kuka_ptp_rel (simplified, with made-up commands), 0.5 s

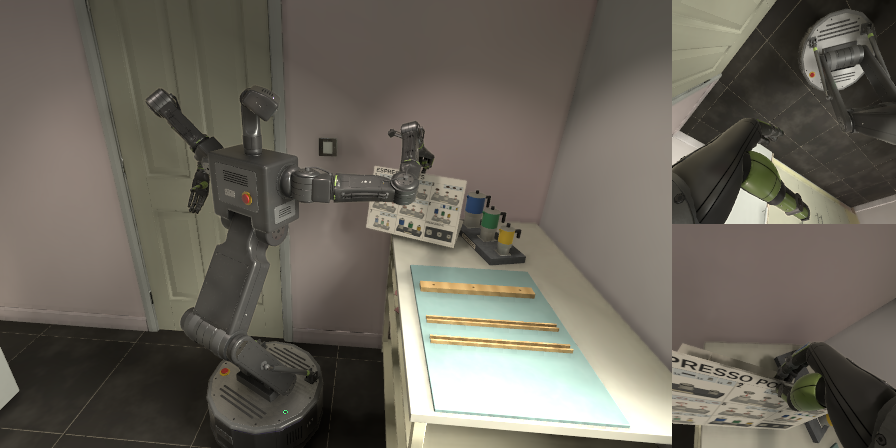R joints 87 60 -59 88 66 -86 32, 564 -386 295, 1 0 -100, 99 -17 1, 0, tips 14 46 123, 25 56 125, 7 62 123, -10 43 56, -22 42 51. L joints 16 134 -61 138 116 -70 31, 25 379 162, -88 -37 -30, -21 -25 94, 96, tips 15 12 123, 21 -106 124, 4 -106 125, -13 -107 122, -28 -104 102. Torso joints 456. Base. Camera -913 -990 785, 75 51 -42, 57 -82 2

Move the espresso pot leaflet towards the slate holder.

R: PTP_REL {A1 0.46, A2 1.02, A3 -0.80, A4 3.43, A5 -6.79, A6 -7.60, A7 15.70}
